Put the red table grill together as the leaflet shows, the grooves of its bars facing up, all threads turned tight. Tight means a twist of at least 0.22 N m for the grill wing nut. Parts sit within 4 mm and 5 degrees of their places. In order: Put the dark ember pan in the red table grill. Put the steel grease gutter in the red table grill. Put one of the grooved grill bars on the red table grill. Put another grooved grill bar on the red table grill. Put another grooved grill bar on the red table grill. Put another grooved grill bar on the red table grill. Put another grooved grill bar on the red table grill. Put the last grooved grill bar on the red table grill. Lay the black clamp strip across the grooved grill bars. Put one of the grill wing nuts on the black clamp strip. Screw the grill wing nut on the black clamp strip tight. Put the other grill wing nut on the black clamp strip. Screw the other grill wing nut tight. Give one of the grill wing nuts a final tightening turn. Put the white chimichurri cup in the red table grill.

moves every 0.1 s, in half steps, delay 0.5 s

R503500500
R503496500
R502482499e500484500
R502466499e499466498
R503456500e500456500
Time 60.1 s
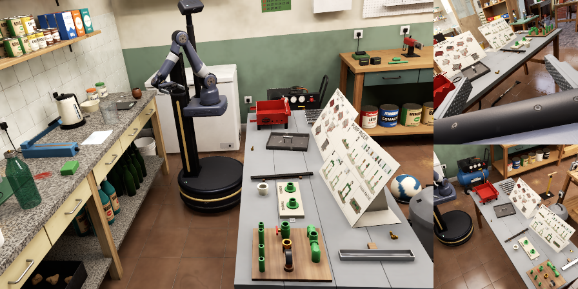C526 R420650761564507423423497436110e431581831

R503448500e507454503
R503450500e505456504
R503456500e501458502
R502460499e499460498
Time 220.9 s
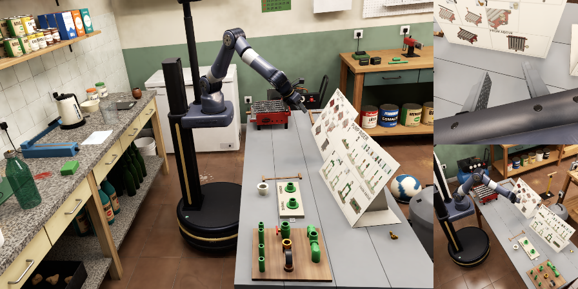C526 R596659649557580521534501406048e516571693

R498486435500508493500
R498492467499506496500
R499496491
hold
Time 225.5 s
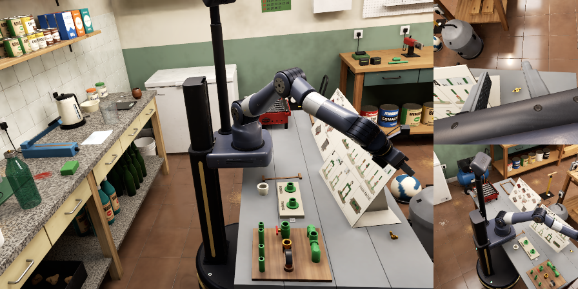C526 R639652480569571514519500402048e558589545

hold
hold
R498520501
R498546501
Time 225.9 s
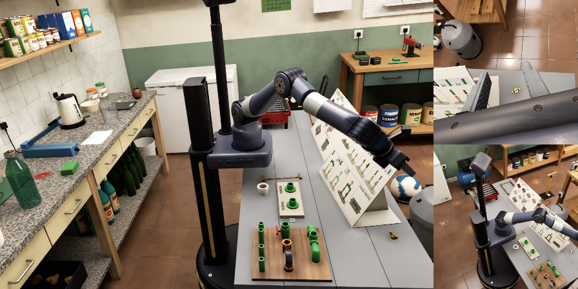C526 R639652480569571514519500402048e558589544

R500572500
R500586500
R498594501
R497596500
R497598500
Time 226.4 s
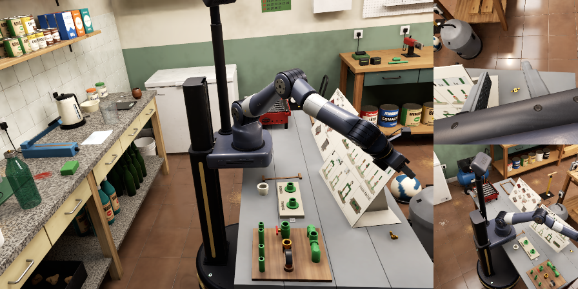C526 R639655480569571514519500402048e559590543

R497598500
R499596498
R499596498
R500596500
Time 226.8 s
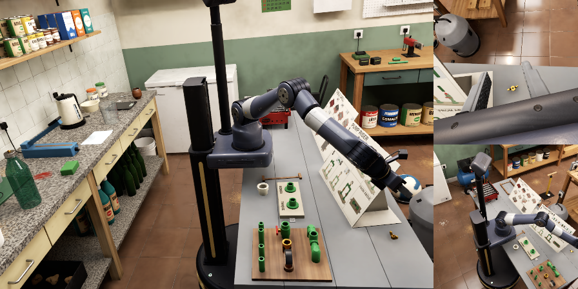C526 R640674480569571514519500402048e561598540

R497590500
R498574501
R498556501
R498528501
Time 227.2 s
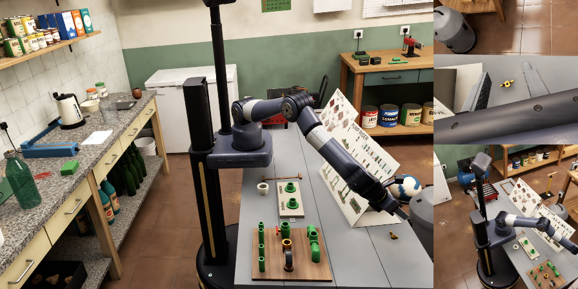C526 R639696479569571514519500402048e563610535

R498508501
hold
hold
R506496518500492500500
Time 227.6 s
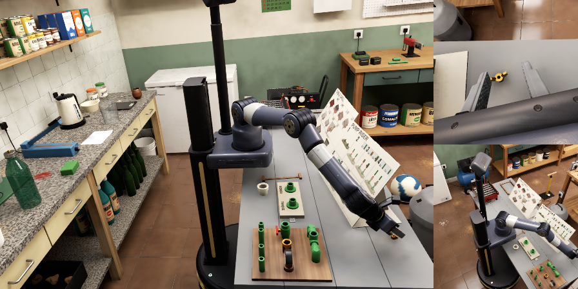C526 R639714478569571514519500402048e565625532

R512496531500482500500
R515504531500480500500
R511516526500484500500
R506526518
R501528509
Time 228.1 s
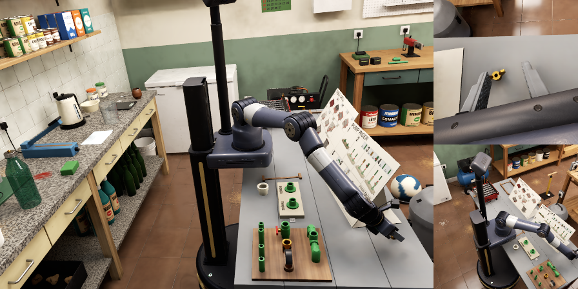C526 R639717479569571514520500402048e565628532

R498526504
R498520501
hold
R498502501
